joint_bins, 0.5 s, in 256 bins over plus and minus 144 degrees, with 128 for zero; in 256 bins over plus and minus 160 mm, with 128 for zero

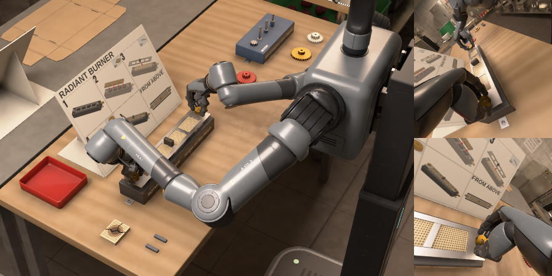R joints 22 15 -49 106 -11 -100 76, 522 -47 905, 1 0 -100, 90 -43 1, 24, tips 16 24 124, 25 63 125, 6 65 124, -13 42 57. L joints 24 54 -20 91 93 -84 -68, 539 295 904, 0 0 -100, -3 100 0, 23, tips 17 -26 123, 25 -65 125, 6 -66 125, -14 -43 56. Torso joints 707. Camera -266 1338 2277, 35 -64 -69, -88 -48 0

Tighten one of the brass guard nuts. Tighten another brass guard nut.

129 144 130 137 155 153 92 81 129 128 128 129 133 128 128 131 128 128 127 135 112 129 131 146 99 148 180 83 128 129 128 128 124 128 128 125 128 128 130 136 129
